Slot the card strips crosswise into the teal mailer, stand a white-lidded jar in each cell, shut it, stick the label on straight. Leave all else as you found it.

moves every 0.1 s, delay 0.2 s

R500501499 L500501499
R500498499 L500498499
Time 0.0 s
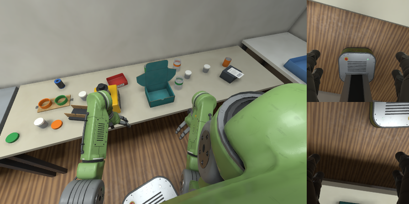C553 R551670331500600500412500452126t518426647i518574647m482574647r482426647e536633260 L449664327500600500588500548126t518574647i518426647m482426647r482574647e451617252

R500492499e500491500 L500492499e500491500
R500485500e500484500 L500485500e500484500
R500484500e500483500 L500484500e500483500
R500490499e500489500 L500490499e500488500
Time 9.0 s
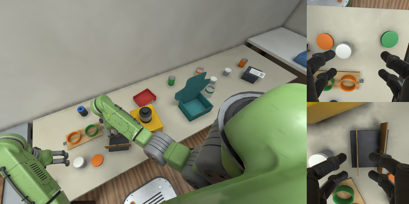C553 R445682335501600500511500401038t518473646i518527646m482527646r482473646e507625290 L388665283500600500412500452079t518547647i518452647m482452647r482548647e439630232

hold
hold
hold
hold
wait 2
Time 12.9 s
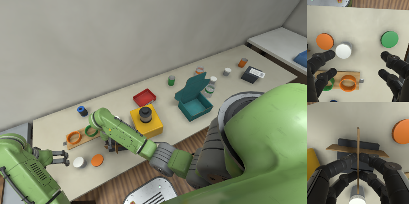C553 R446684319500600500402500481000t518494646i518508646m482507646r482493646e513633282 L388665283500600500412500452079t518547647i518452647m482452647r482548647e439630232

hold
hold
R501504501500499500500
R501507502500497501500
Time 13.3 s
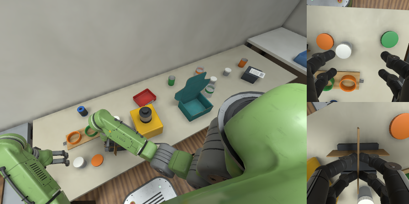C553 R447684318500600500401500489000t518494646i518508646m482507646r482493646e513634282 L388665283500600500412500452079t518547647i518452647m482452647r482548647e439630232

R501511501
R501513500
R501515499
R501516499
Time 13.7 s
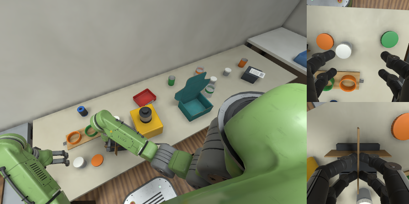C553 R447688318500600500401500487000t518494646i518508646m482507646r482493646e514635281 L388665283500600500412500452079t518547647i518452647m482452647r482548647e439630232

R501515499
R500513500
R500508500
hold
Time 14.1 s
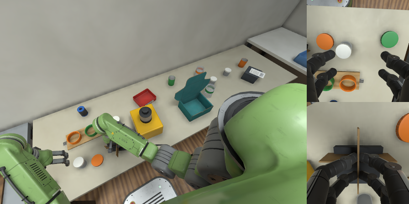C553 R447694318500600500401500487000t518494646i518508646m482507646r482493645e514636281 L388665283500600500412500452079t518547647i518452647m482452647r482548647e439630232

Rm500483492r500517492
hold
R500501500500500500500
hold
hold
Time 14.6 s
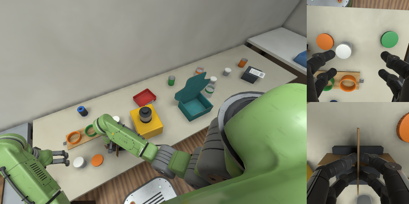C553 R446694319499600500401500487000t518494646i518508646m482507646r482493645e514636281 L388665283500600500412500452079t518547647i518452647m482452647r482548647e439630233

hold
Rt500511494i500484492m500485493r500515493
R502502500t500505498i500493497m500494497r500506497
R502503500t500499500i500501500m500501500r500499500
R502504500t500499500
Rt500498500i500501500m500501500r500498500
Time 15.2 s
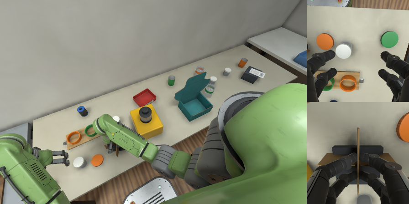C553 R447694319499600500401499487000t519494646i518509646m482508646r482492645e514636281 L388665283500600500412500452079t518547647i518452647m482452647r482548647e439630233

Rt500498500i500502500m500502500r500498500
Rt500495500i500504500m500504500r500496500
Rt500489500i500510500m500511500r500489500
Rt500484500i500515500m500516501r500484501
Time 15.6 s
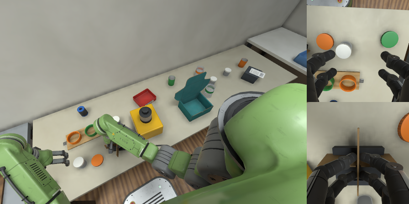C553 R447695319500600500401500487004t519491646i518511646m482510646r482490646e514637281 L388665283500600500412500452079t518547647i518452647m482452647r482548647e439630232

Rt500486500i500514500m500514501r500486501
Ri500509500
Rr500496500
Rm500502500
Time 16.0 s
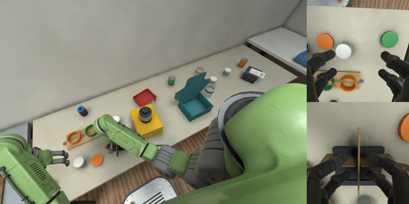C553 R447695319500600500401500487035t519474646i518526647m482525647r482475647e514637281 L388665283500600500412500452079t518547647i518452647m482452647r482548647e439630232

Rr500499500
hold
hold
hold
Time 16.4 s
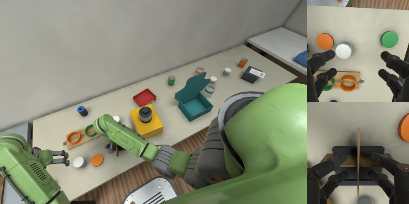C553 R447695319500600500401500487037t519474646i518527647m482527647r482474646e514637281 L388665283500600500412500452079t518547647i518452647m482452647r482548647e439630232

R500493498
R500485497
R500486498500492500500
R500494499500481499500
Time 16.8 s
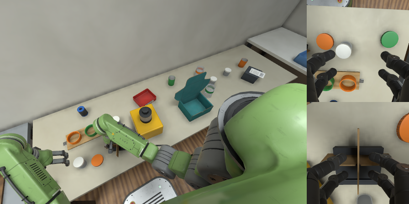C553 R447692318499600500401499487037t519474646i518527647m482527647r482473646e514636281 L388665283500600500412500452079t518547647i518452647m482452647r482548647e439630232

R500499499500473499500
R500499500500468500500
R501499500500466500500
R501500500500466500500
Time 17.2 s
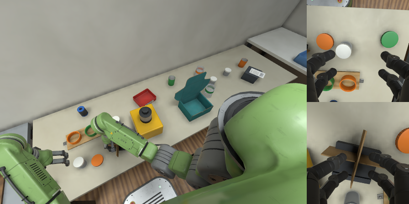C553 R447689318500600500412500452037t519474646i518527647m482527647r482474646e514635281 L388665283500600500412500452079t518547647i518452647m482452647r482548647e439630232

R501500499500466500500
R501499499500466500500
R501499499500466500500
R500499500500466500500
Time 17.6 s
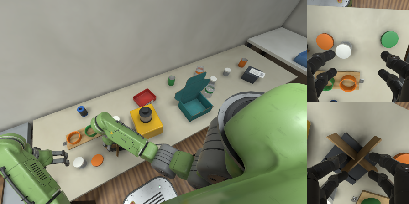C553 R447689318500600500446500416037t519474646i518527647m482527647r482473646e514634281 L388665283500600500412500452079t518547647i518452647m482452647r482548647e439630232

R500500500500467500500
R500500500500468500500
R501500499500473500500
R501499499500481500500
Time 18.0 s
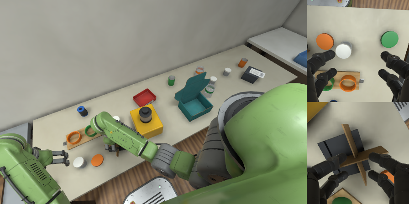C553 R447689318500600500492500400037t519474646i518527647m482527647r482473646e514633281 L388665283500600500412500452079t518547647i518452647m482452647r482548647e439630232

R501500499500490500500
hold
R500501500500499500500
hold
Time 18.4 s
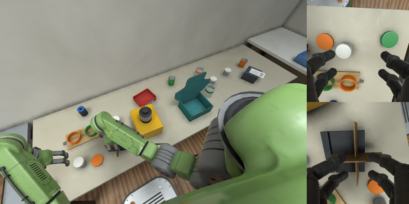C553 R447688318500600500510500401037t519474646i518527647m482527647r482473646e514632281 L388665283500600500412500452079t518547647i518452647m482452647r482548647e439630232

hold
R501507501t500501500i500498500m500498500r500501500
R501514503t500504500i500495500m500495500r500505500
R501518503
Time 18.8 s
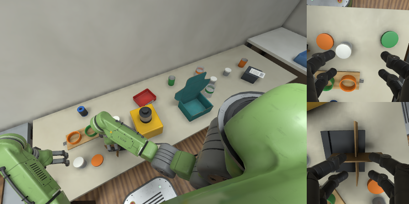C553 R447689318500600500511500401037t519474646i518527647m482527647r482474646e514632281 L388665283500600500412500452079t518547647i518452647m482452647r482548647e439630232

R501519501t500504500i500495500m500495500r500505500
R501519500t500504500i500495500m500495500r500505500
R501516499t500504500i500495500m500495500r500505500
R500510499t500504500i500495500m500495500r500505500
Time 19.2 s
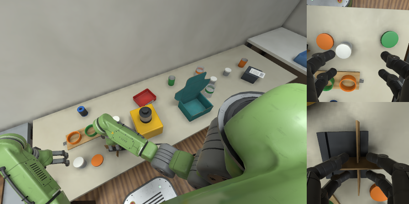C553 R447697319501600499511499401026t519479646i518521647m482521647r482479646e514634282 L388665283500600500412500452079t518547647i518452647m482452647r482548647e439630232

R500504499t500504500i500495500m500495500r500505500
Rt500504500i500495500m500495500r500505500
Rt500504500i500495500m500495500r500505500
Rt500504500i500495500m500494500r500505500
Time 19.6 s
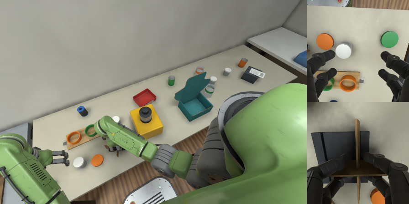C553 R447699319500600500511500401015t519484646i518515647m482515647r482485647e514634281 L388665283500600500412500452079t518547647i518452647m482452647r482548647e439630232

Rt500504501i500495500m500494500r500505500
Rt500504501i500495500m500494500r500505500
R501499500t500504500i500495500m500494500r500505500
R501491500t500506500i500495500r500505500
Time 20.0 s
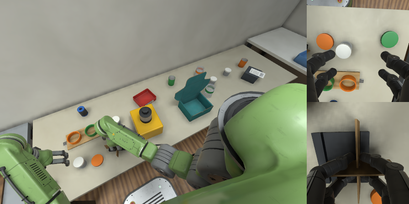C553 R447699319500600500511500401005t519488647i518510647m482509647r482490647e514634281 L388665283500600500412500452079t518547647i518452647m482452647r482548647e439630232

R501481500t500506500i500495500m500499499r500500499
R500472500t500501499i500497499m500496498r500503498
R501466499t500505496i500489494m500488494r500511495
R500457499t500510494i500482490m500481491r500518492
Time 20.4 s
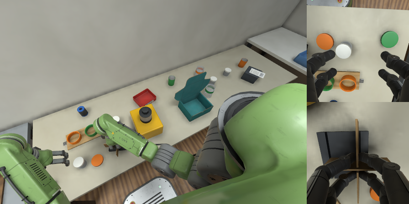C553 R447692319500600500511500401000t519492648i518508648m482508647r482491647e514633281 L388665283500600500412500452079t518547647i518452647m482452647r482548647e439630232

R501450500t500514493i500480489m500478489r500521490
R503447504
R507448508500499499500
R512450514502498500500
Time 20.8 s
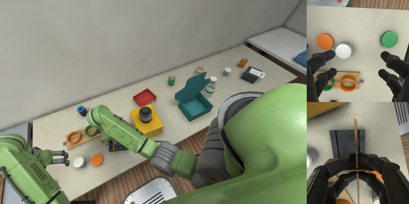C553 R447671320499600500511500401000t519492646i518506646m482506647r482493646e513627282 L388665283500600500412500452079t518547647i518452647m482452647r482548647e439630232

R516453520505496502500
R521458525506495502500
R526462529506496502500
R531469531505496502500
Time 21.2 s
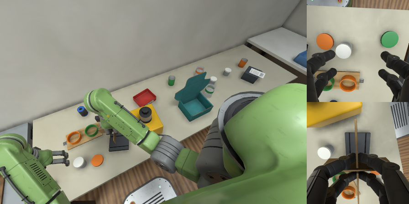C553 R453651328497600506516506401000t519492646i518506646m482506647r482493646e515617284 L388665283500600500412500452079t518547647i518452647m482452647r482548647e439630232

R536476530504495501500e517482500 Le500501500
R542485529504495500500
R546492528503496500500
R548496527503496500500e517506500
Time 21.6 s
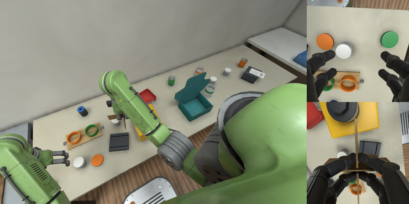C553 R468641341493599512522513403000t519492646i518506646m482506647r482493646e522611284 L388666283500600500412500452079t518547647i518452647m482452647r482548647e439631232

R548498525503496500500e515507500
R549500524502496499500
R551502522501496499500
R551504519500496499500e512503502
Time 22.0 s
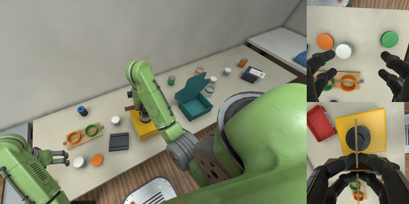C553 R488638352492599515528516405000t519492646i518506646m482506647r482493646e528612284 L388665283500600500412500452079t518547647i518452647m482452647r482548647e439630232

R552506518500496498500e511504503
R552509517500496498500
R551511516500496498500
R550516514498496497500
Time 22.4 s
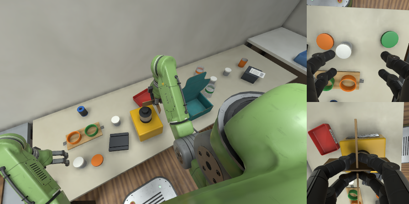C553 R510640360492599514534516407000t519492646i518506646m482506647r482493646e533613285 L388665283500600500412500452079t518547647i518452647m482452647r482548647e439630232

R549521512497496497500
R548525511496495497500
R547527510496495496500
R546528510496496496500
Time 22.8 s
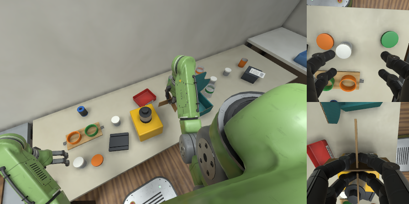C553 R532648366494599509540511409000t519492646i518506646m482506647r482493646e537613288 L388665283500600500412500452079t518547647i518452647m482452647r482548647e439630232

R545528511496496496500
R544528515497497497500
R543527519498498498500
R542525524499499498500
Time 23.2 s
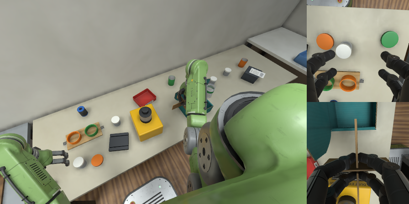C553 R551660371498600502546503411000t519492646i518506646m482506647r482493646e542615295 L388665283500600500412500452079t518547647i518452647m482452647r482548647e439630232

R540524527
R539524529500500499500
R537523529500500499500
R530518524
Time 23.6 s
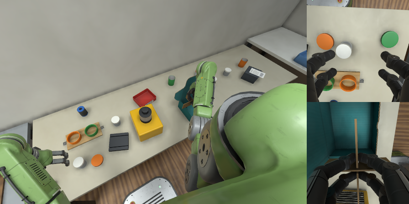C553 R569671382499600500547500412000t519492646i518506646m482506647r482493646e549615308 L388665283500600500412500452079t518547647i518452647m482452647r482548647e439630232

R520512517
R510506509
hold
hold
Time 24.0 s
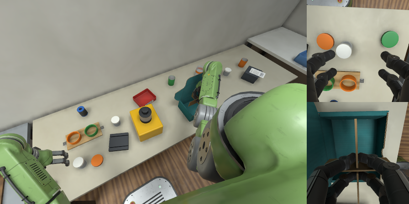C553 R578676389499600499547500412000t519492646i518506646m482506647r482493646e554613317 L388665282500600500412500452079t518547647i518452647m482452647r482548647e439630232

hold
hold
hold
hold
R499500499
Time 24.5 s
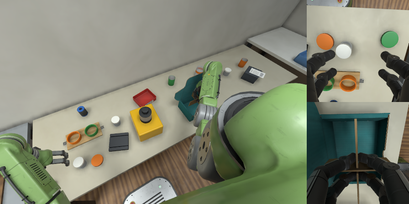C553 R578676390500600500547500412000t519492646i518506646m482506647r482493646e554614316 L388665283500600500412500452079t518547647i518452647m482452647r482548647e439630232

hold
hold
hold
R498509503
R497519506
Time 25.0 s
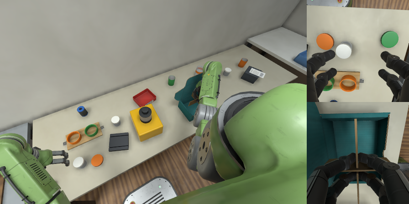C553 R578676390500600500547500412000t519492646i518506646m482506647r482493646e554614316 L388665283500600500412500452079t518547647i518452647m482452647r482548647e439630232

R497528505
R499531502
R500531500
R500528499
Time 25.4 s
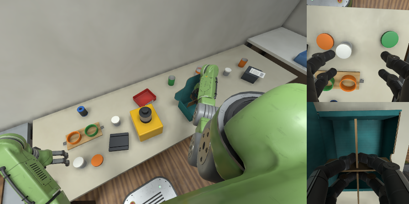C553 R577687392500600500547500412000t519492646i518506646m482506647r482493646e554616319 L388665283500600500412500452079t518547647i518452647m482452647r482548647e439630232

R501523499
R500518498
R500515499
R500513499
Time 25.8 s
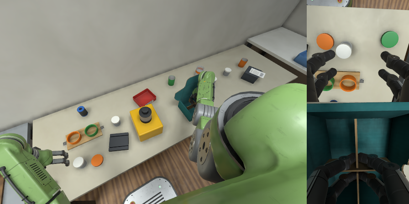C553 R577697392500600500547500412000t519492646i518506646m482506647r482493646e554618320 L388665283500600500412500452079t518547647i518452647m482452647r482548647e439630232

R500508499
hold
hold
R500500499
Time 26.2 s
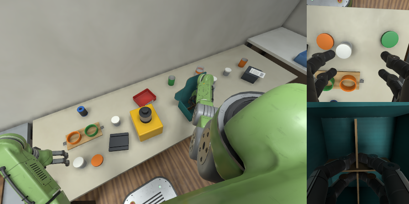C553 R577700392500600500547500412000t519492646i518506646m482506647r482492646e555619320 L388665283500600500412500452079t518547647i518452647m482452647r482548647e439630232

Rt500510495i500485493m500485493r500515493
Rt500503499i500495498m500495498r500505498
Rt500499500i500501500m500501500r500499500
Rt500499500i500501500m500501500r500499500
Rt500498500i500502500m500501500r500498500
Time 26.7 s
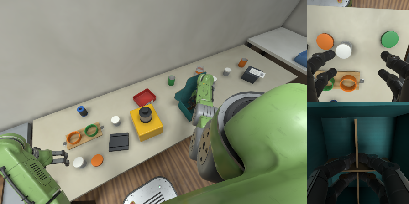C553 R577700392500600500547500412000t519492646i518506647m482507647r482492647e555619320 L388665283500600500412500452079t518547647i518452647m482452647r482548647e439630232

Rt500498500i500502500m500502500r500498500
Rt500494499i500507499m500507499r500495499
Rt500489500i500512500m500513499r500490500
Rt500484500i500516500m500517499r500485500
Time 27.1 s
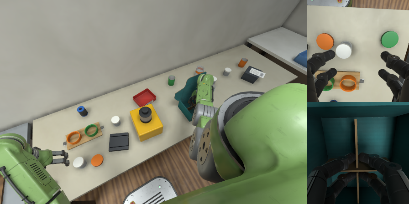C553 R577700392500600500547500412005t519488646i518510647m482510647r482489647e555619320 L388665283500600500412500452079t518547647i518452647m482452647r482548647e439630232

Rt500482500i500519500m500519500r500482500
Rt500482500i500519500m500519500r500481500
Rt500482500i500520500m500519500r500481500
Rt500483500i500519500m500518500r500481500
